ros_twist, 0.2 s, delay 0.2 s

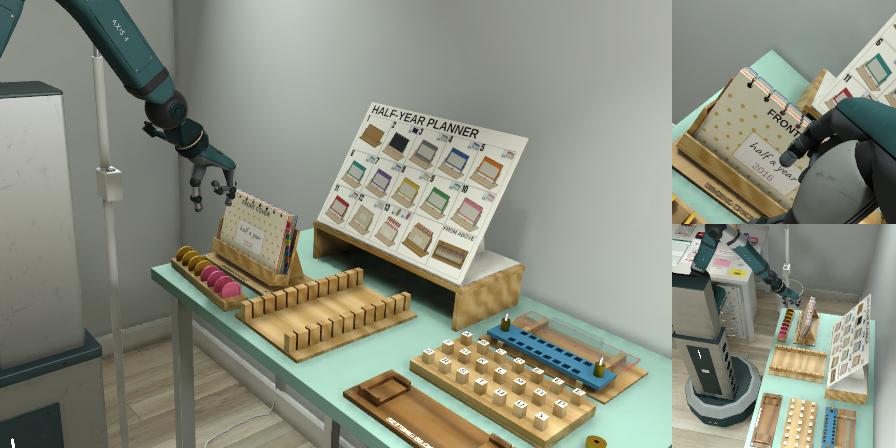R 124 -484 174, 6 1 -100, 1 -100 -1, 35, tips 15 13 124, 15 81 125, 6 44 74. Base. Camera -998 163 603, 71 -62 -34, -64 -76 5

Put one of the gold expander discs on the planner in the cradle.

twist: {linear: {x: 0.046, y: 0.006, z: -0.195}, angular: {x: 0.09, y: -0.14, z: -0.12}}
gripper: {position: 0.035}
thumb: {thumb_x: 0.000, thumb_y: 0.000, thumb_z: 0.000}
index: {index_x: 0.000, index_y: 0.000, index_z: 0.000}
middle: {middle_x: 0.000, middle_y: 0.000, middle_z: 0.000}
cmd_vel: {linear: {x: 0.000, y: 0.000}, angular: {z: 0.00}}
